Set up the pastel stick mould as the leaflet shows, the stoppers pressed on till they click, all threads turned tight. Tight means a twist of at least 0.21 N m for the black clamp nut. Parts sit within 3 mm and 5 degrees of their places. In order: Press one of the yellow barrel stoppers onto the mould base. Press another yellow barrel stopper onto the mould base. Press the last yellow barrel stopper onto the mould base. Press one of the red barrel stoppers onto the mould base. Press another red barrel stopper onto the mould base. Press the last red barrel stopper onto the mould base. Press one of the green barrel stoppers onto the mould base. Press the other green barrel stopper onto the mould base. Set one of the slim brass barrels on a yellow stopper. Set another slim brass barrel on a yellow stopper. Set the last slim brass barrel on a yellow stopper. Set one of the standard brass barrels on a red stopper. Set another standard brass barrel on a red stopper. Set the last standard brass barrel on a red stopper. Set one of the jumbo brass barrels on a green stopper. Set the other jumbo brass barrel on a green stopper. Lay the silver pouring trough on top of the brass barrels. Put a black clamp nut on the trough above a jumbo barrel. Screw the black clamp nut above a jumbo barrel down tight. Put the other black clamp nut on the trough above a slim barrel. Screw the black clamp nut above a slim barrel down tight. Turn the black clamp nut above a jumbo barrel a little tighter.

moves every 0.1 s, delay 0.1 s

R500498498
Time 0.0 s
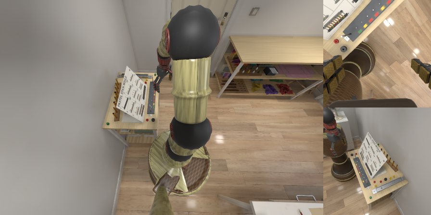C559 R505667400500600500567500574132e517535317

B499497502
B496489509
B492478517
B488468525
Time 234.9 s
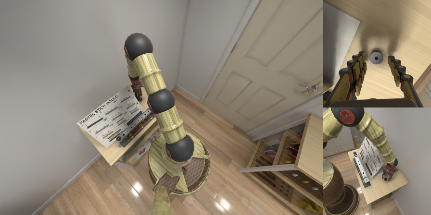C560 R450726416499600500521500598048e480570362

hold
R501502499500494500500
R500506498500489500500
R500512498500491500500
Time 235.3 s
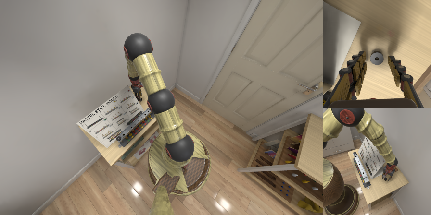C559 R450726416499600500518500598048e479571363

R500515498500496500500
R501512498
hold
hold
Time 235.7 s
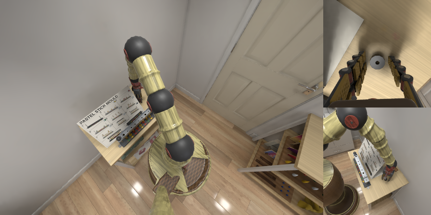C560 R450732415500600499510501599048e478575365

R500497499500500500460
R500498499500500500460
R500498499500500500460
hold
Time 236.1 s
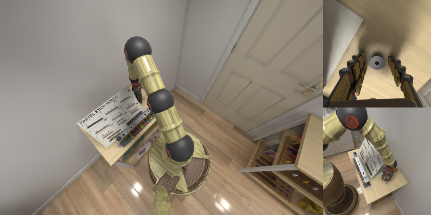C559 R450732416500600500510500599048e478575365

R500498499501500500460
R500498499501500500462
hold
hold
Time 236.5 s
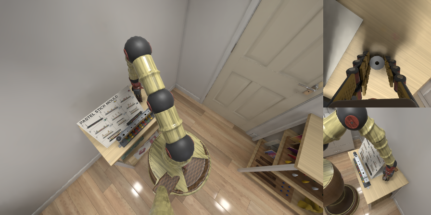C560 R450732415500600500510500600030e478574365

hold
hold
hold
R500494499
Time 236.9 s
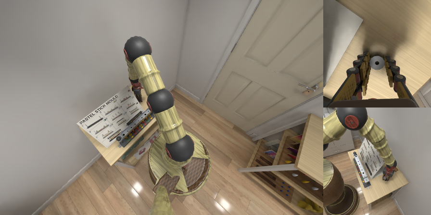C560 R450732415500600500510500599029e478574365

R500489499
R500483499
R501481498
R500486499
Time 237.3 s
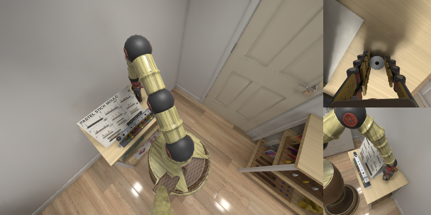C560 R450728415500600500510500599029e479572363

R500493499
hold
hold
R507491493500495500500
